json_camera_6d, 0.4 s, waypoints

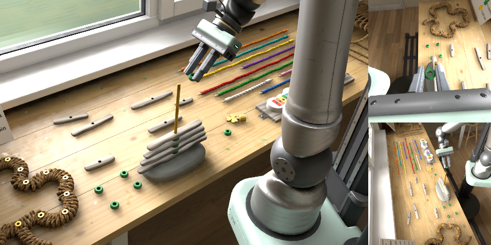R 22 -117 991, -57 81 12, -64 -53 56, 21. Base. Camera 1617, 7 -76 -65
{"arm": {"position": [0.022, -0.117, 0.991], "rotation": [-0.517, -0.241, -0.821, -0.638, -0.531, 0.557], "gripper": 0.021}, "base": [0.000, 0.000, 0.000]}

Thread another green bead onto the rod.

{"arm": {"position": [-0.010, -0.110, 0.988], "rotation": [-0.517, -0.240, -0.822, -0.639, -0.531, 0.557], "gripper": 0.000}, "base": [0.000, 0.000, 0.000]}
